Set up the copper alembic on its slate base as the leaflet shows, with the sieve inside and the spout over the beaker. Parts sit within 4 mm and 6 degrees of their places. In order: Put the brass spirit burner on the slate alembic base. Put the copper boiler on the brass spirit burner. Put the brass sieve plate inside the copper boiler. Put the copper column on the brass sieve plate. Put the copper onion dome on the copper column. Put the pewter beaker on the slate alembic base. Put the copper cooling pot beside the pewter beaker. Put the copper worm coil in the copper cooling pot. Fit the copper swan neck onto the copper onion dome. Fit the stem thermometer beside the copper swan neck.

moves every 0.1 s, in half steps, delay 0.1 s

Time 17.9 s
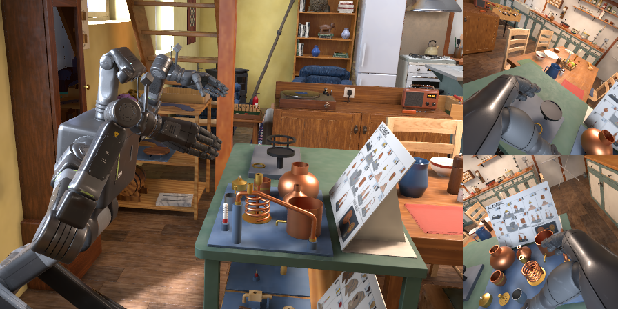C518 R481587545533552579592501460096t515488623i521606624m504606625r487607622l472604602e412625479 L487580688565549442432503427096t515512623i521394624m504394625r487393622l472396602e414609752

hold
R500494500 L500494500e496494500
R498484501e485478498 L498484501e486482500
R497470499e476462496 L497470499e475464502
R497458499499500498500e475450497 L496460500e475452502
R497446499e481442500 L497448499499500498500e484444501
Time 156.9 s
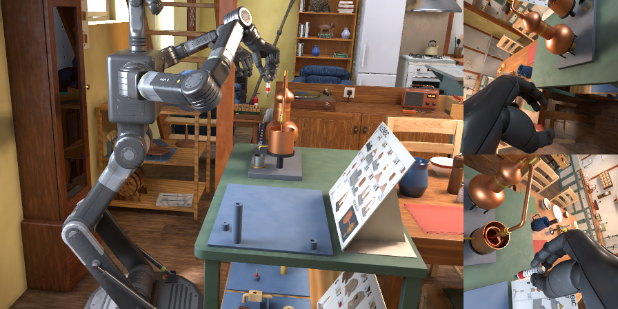C518 R535558659525595479569498572003t515537624i524558626m506552625r490543556l478542551e484561595 L518580817528595515445503583036t515479624i524428626m507428626r490460566l479461560e424565839

R533462605502486499500e553458587
R533462605502486499500
R532462603502486499500
R531462606501486497500
R531466606501486497500
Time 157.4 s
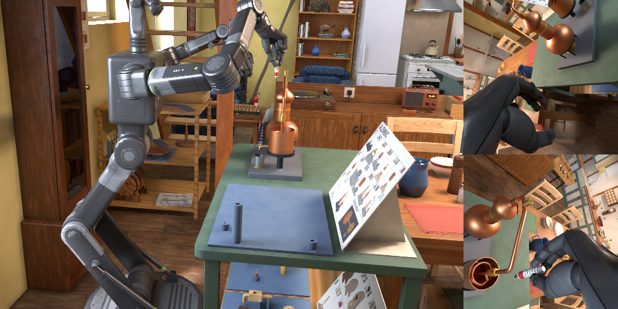C518 R544549686527595483560498580003t515537624i524558626m506552625r490543556l478542551e496551618 L518580817528595515445503583036t515479624i524428626m507428626r490460566l479461560e425566839

R531468606501488497500
R531472606502488499500
R532478603502488499500
R529484595502488499500
R525490581501490497500
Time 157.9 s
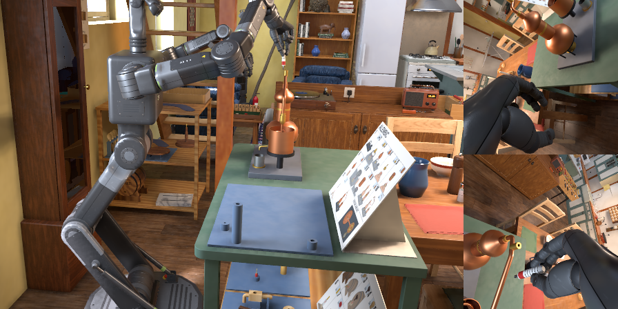C518 R553543714528595485551498586003t515537624i524558626m506552625r490543556l478542551e499543644 L518580817528595515445503583036t515479624i524428626m507428626r490460566l479461560e425566839

R518494562501492497500
R513498544502494499500
R508500523502496499500
R504498510
R499498498
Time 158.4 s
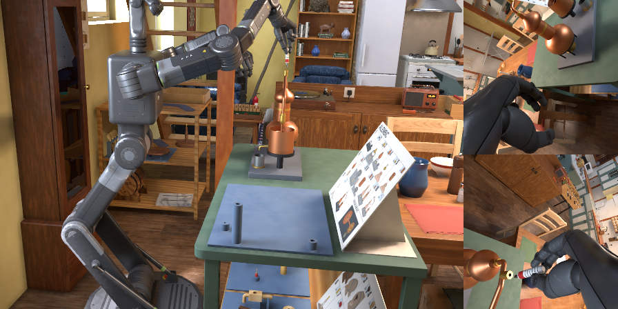C518 R557543725530595487547497588003t515537624i524558626m506552625r490543556l478542551e497540655 L518580817528595515445503583036t515479624i524428626m507428626r490460566l479461560e425566839

hold
hold
hold
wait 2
R494496494
hold
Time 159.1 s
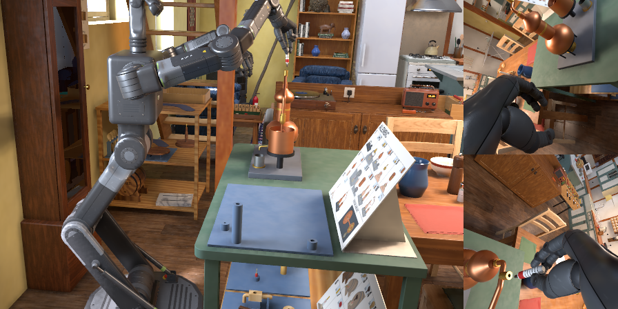C518 R556543724530595487547497588003t515537624i524558626m506552625r490543556l478542551e497540654 L518580817528595515445503583036t515479624i524428626m507428626r490460566l479461560e425566839

Rt501509497i497490496m500499499
R496498498
R496498498
Ri498491497m500499500
R497500495503500501500
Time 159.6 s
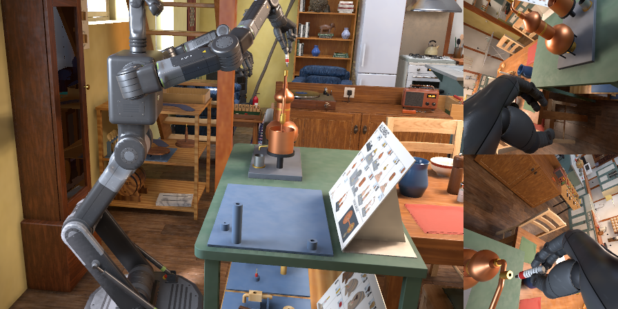C518 R556543724530595487547497588003t515537624i524557625m506552625r490543556l478542551e498541654 L518580817528595515445503583036t515479624i524428626m507428626r490460566l479461560e425566839

R498502494508500505500e504502491
R499504491513500509500
R501504490515500509500
R500506493514500508500
R498502494511500507500
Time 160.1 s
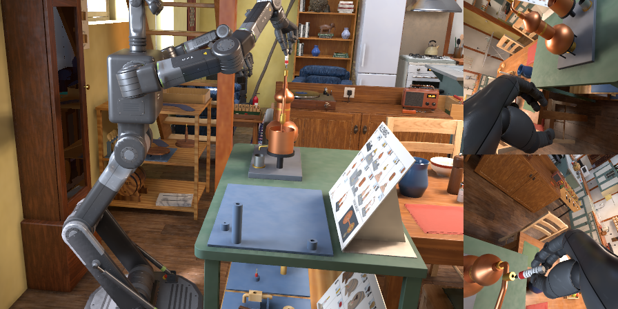C518 R556544723525597496548491588003t515537624i524558626m506552625r490543556l478542551e499543650 L518580817528595515445503583036t515479624i524428626m507428626r490460566l479461560e424565839

R498502497508500505500
R498500497
hold
hold
R498498497
R498500497502500499500
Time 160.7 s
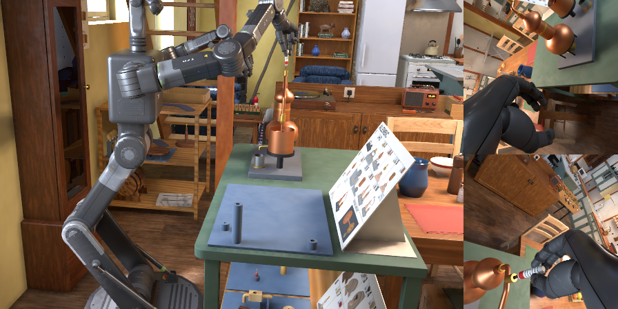C518 R556545723522597500548489587003t515537624i524558626m506552625r490543556l478542551e499544650 L518580817528595515445503583036t515479624i524428626m507428626r490460566l479461560e424565839

R498504497
R498506497
R498508497
R498510497
hold
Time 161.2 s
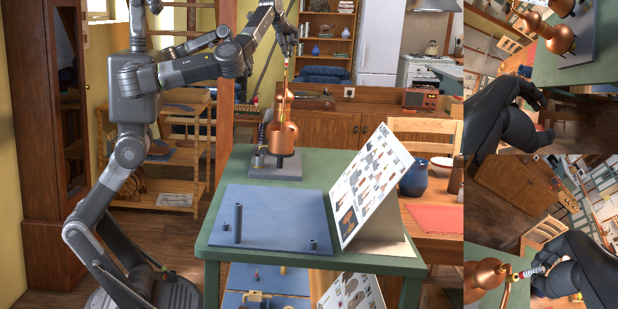C518 R556547723523597500548489587003t515537624i524558626m506552625r490543556l478542551e500546648 L518580817528595515445503583036t515479624i524428626m507428626r490460566l479461560e424565839

hold
hold
R496504498499500498500
R496510498
R496514498
R498510497
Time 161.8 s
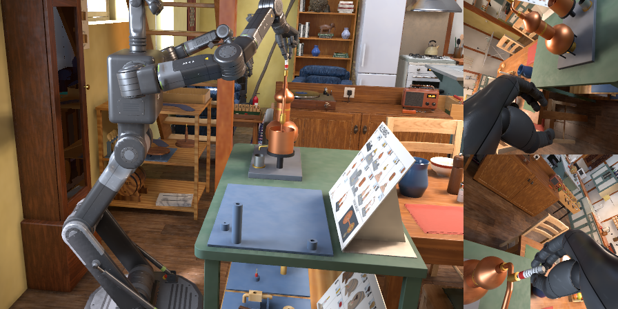C518 R556549723524597500548489587003t515537624i524558626m506552625r490543556l478542551e500548648 L518580817528595515445503583036t515479624i524428626m507428626r490460566l479461560e424565839

R498506497
hold
hold
Rt500504499i499495498m500499500
R498498497t500499500i500499500m500499500
Ri500501500m500501500
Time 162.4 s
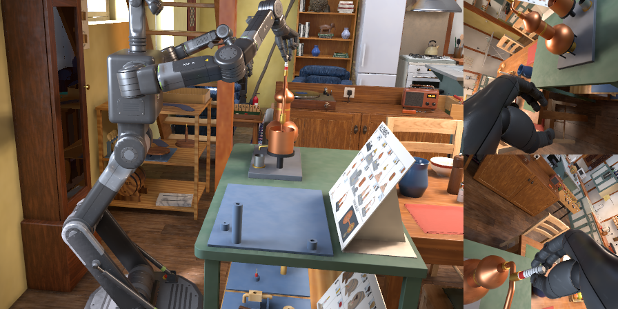C518 R556550723523597500548489587004t515536624i524558626m506552625r490543556l478542551e500549647 L518580817528595515445503583036t515479624i524428626m507428626r490460566l479461560e424565839

Rt500499500i500502500m500502500
R496494498t500498500i500502500m500504500
R496486498t500497500i500503500m500504500
R496464498t500492500i499508499m500513500r500500503l501498503
R494446494t500492500m500513500r500499504l500499503
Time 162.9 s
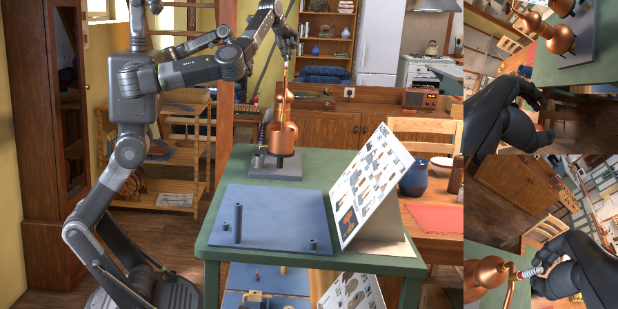C518 R556547723523597500548489587013t515532624i524563626m506558625r490542556l478542551e500547648 L518580817528595515445503583036t515479624i524428626m507428626r490460566l479461560e424565839

R478442469i500505500m500510500r500497504l501497504
R459450439r500499505l500499505
R447464413l500500503
R443476406r500500504l500500503e495506418
R441486407e491510415
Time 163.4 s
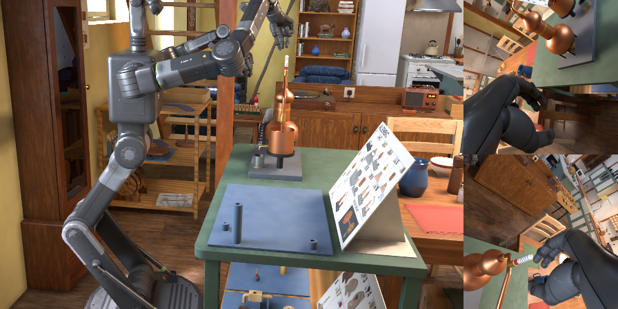C518 R547537709524597500548488587027t515526624i524568626m506568625r490541563l478540557e499544636 L518580817528595515445503583036t515479624i524428626m507428626r490460566l479461560e424565839

R439488408r500500502
R440492410r500500502l501500501
R442498412l501500501
R451506427
R462512444l500500501
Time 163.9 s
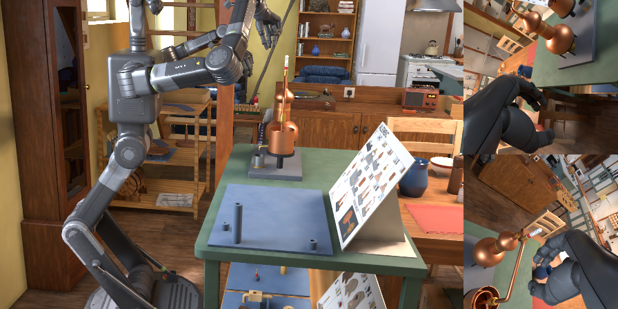C518 R533536688524597500548488587027t515526624i524568626m506568625r490540566l479539559e495548617 L518580817528595515445503583036t515479624i524428626m507428626r490460566l479461560e424565839

R480510468
hold
hold
hold
hold
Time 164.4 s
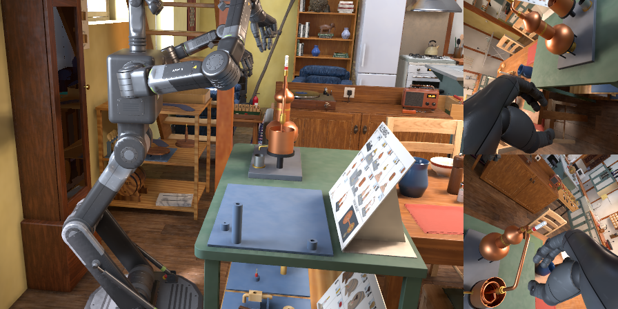C518 R531537684523597500548489587027t515526624i524568626m506568625r490540566l479539560e494550613 L518580817528595515445503583036t515479624i524428626m507428626r490460566l479461560e424565839

hold
hold
hold
hold
hold
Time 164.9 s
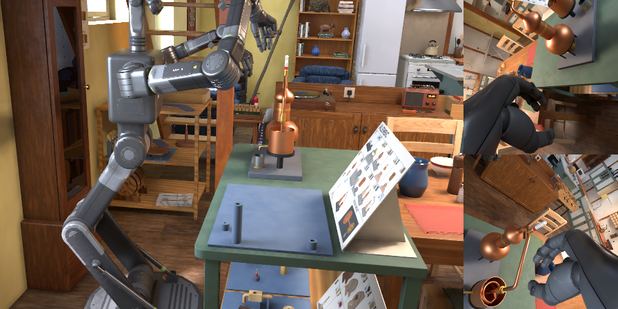C518 R531537684523597500548489587027t515526624i524568626m506568625r490540566l479539560e494550613 L518580817528595515445503583036t515479624i524428626m507428626r490460566l479461560e424565839

hold
hold
hold
hold
hold
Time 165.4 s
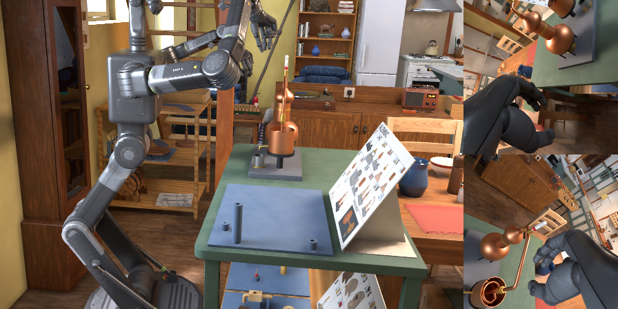C518 R531537684523597500548489587027t515526624i524568626m506568625r490540566l479539560e494550613 L518580817528595515445503583036t515479624i524428626m507428626r490460566l479461560e424565839

done
